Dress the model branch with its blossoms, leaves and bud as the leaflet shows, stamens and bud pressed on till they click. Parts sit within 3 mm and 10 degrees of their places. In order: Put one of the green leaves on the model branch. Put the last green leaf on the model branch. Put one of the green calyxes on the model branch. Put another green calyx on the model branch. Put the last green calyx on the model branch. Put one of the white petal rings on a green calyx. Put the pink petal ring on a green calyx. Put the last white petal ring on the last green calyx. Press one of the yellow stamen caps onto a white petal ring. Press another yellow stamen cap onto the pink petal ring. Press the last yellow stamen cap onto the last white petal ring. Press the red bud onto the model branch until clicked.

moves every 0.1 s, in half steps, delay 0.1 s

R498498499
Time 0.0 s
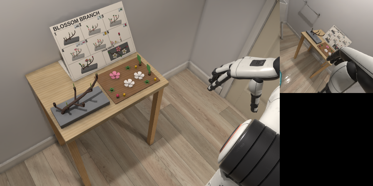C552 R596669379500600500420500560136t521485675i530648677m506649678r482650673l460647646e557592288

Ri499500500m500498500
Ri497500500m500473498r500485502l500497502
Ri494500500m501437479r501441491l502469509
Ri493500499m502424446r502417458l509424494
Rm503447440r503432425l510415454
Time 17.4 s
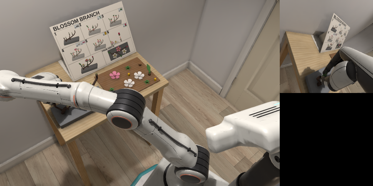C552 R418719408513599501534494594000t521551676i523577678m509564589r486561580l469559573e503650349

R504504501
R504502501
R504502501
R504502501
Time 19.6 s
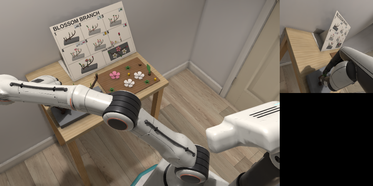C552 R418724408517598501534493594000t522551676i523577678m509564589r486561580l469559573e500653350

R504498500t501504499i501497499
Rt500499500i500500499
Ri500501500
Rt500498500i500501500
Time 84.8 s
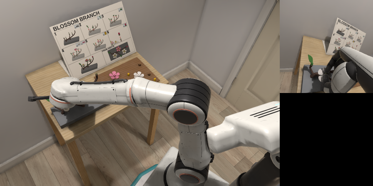C552 R435721403487599502492497600000t524551655i526579657m509563591r485560581l469559574e544626341

hold
Rt501504498i501497498
Rt500501500i500499500
Rt500499500i500501500
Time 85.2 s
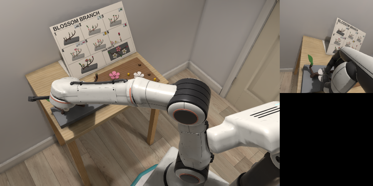C552 R435721403487599502492497600000t524551655i526579657m509564592r485560581l469559574e544626341

Rt500498500i500502500
R502498501t500497500i500503500
R503494499t500495500i499507500m500499504r500499502l500499502
R503482499t500493499i499510499m500499508
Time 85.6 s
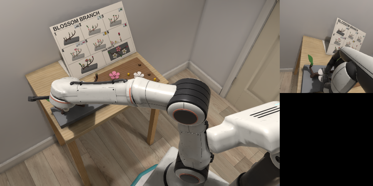C552 R435721404487599502492497600003t524548655i526581657m509564592r485560581l469559574e544626341

R505468504500498500500t500496499m500499510r500498509l501497505
R523450517501494498500m500500508l501498505
R545438532501488498500m500500505l501500503
R567434549501482498500r500500503l501500502
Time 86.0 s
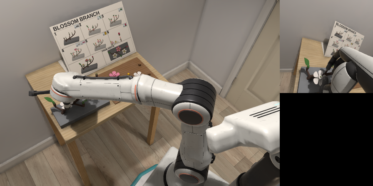C552 R438713406488599502488497599012t524543654i525591656m509562603r486557590l469556580e547625340

R583442562501478496500m500500502r500500503l501500502
R589450568501474496500r500500503l501499503
R591456571501472496500
R588468572502472494500l500500502
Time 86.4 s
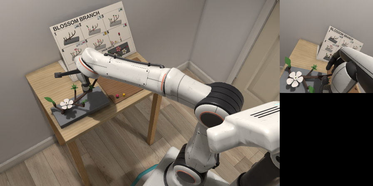C552 R456701420490599501470496595012t524543654i525591656m509562605r486557593l470555583e561624336

R583480575502472494500
R573500577502472494500
R565520583504472495500
R555546585503472497500
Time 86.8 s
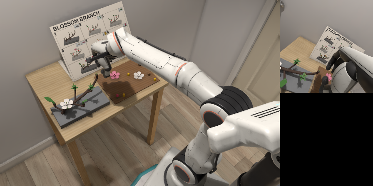C552 R475700439494600500447497585012t524543654i525591656m509562605r486557594l469556584e564624334

R541566584501472496500
R527586581501470496500
R513596573501472496500
R508598569503474497500
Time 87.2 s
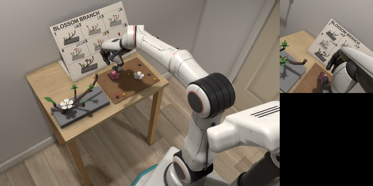C552 R481717457498600499430499571012t524543654i525591656m509562605r486557594l469556584e556625350

R505598564503476497500
R505590555503480499500
R503576544502486501500
R502556529502490501500
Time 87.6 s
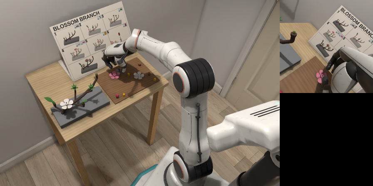C552 R483735469500600499420500560012t524543654i525591656m509562605r486557594l469556585e550630365

R499540513
R499522504
hold
hold
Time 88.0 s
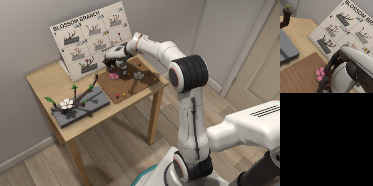C552 R483743473500600500418500558012t524543654i525591656m509562605r486557594l469556585e548634372

hold
hold
R499498497
R498498495
hold
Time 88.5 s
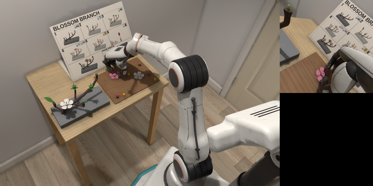C552 R483742472500600500418500558012t524543654i525591656m509562605r486557594l469556585e548634372

hold
hold
R496506499t500505500i500495500
R493516502
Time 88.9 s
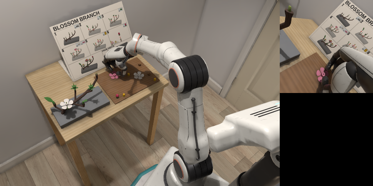C552 R482743472500600500418500558012t524544654i525591656m509562605r486557594l469556585e548634372

R493518502i500495500
R498512499t500502500i500495500
R501506498t500502500i501495500
R501502498t500502500i501495500
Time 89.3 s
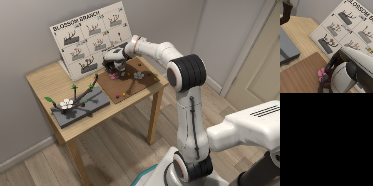C552 R481746472500600500418500558004t524548654i525585657m509562605r486557594l469556585e547635374

Rt500503500i501495500
Rt500504500i500495500
Rt500504500i500495500
Rt500501499i500498499
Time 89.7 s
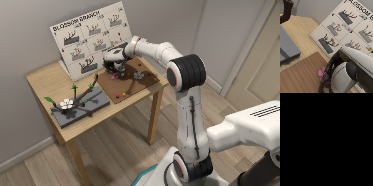C552 R481746472500600500418500558000t524551655i526579658m509562605r486557594l469556585e547635374

Rt501503498i501496497m500500496r500500496l501500497
Rm500499495l501501496
Rt501505498i501495498r500500496
Rm500500495r500500496l501501496
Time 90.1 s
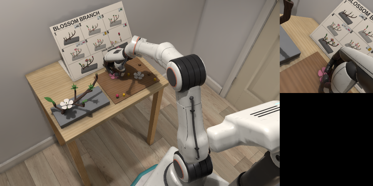C552 R481746472500600500418500558000t524550655i526579657m509562602r486557591l470556582e547635374

R501496498
R501484498m500500496r500501496l500501497
R501466498m500500496r500501496l500501497
R496438494
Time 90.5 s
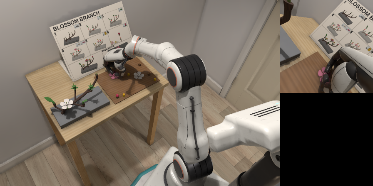C552 R481745472500600500418500558000t524550655i526579657m510562597r486557587l470557578e547635373

R489416485500498500500m500501497r500501497l500501497
R475400469500496500500
R460398455499496497500m500501498r499502498
R446404441499496497500
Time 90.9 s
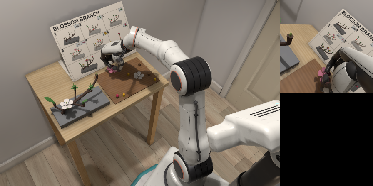C552 R478729469499600501418499557000t524550655i526579657m510563593r486559583l469559574e549631366

R437418429498494499500
R433428423500494500500
R430434420498494499500
R427448416498494499500
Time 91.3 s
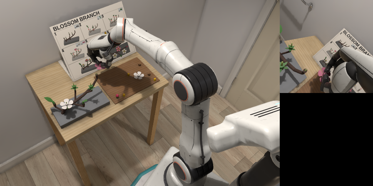C552 R463709452500600501415500553000t524550655i526579657m510563592r485560582l469559574e550627354

R427462416498494499500
R435478424
R448496439
R464508459499498502500
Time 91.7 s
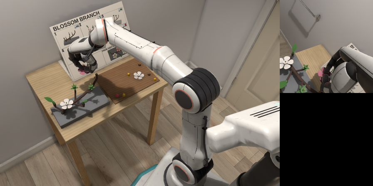C552 R450702437501600500414501551000t524550655i526579657m510563592r485560582l469559574e549626350

R481510478
R495506492
hold
R503500499
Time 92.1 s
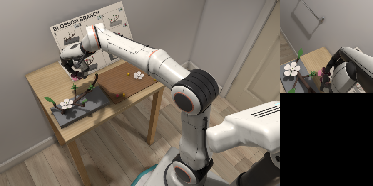C552 R444704431501600500413501550000t524550655i526579657m510563592r485560582l469559574e549626349

hold
hold
hold
hold
R504498501
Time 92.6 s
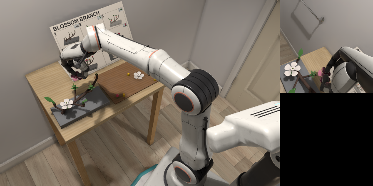C552 R444704431500600500413500550000t524550655i526579657m510563592r485560582l469559574e549626349

hold
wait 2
R501498496
R498498493
R497498490
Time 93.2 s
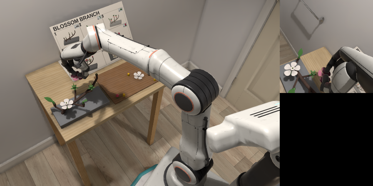C552 R444704431500600500413500550000t524550655i526579657m510563592r485560582l469559574e549626349

R495500490
R495500490500502500500
R497500490
R497498490
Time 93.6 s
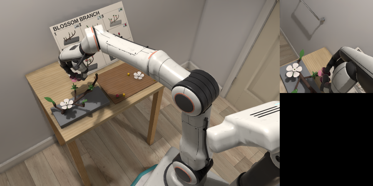C552 R443705429501600500414500551000t524550655i526579657m510563592r485560582l469559574e549626348

R495498492
R495498492501502498500
R497500490
R497500490
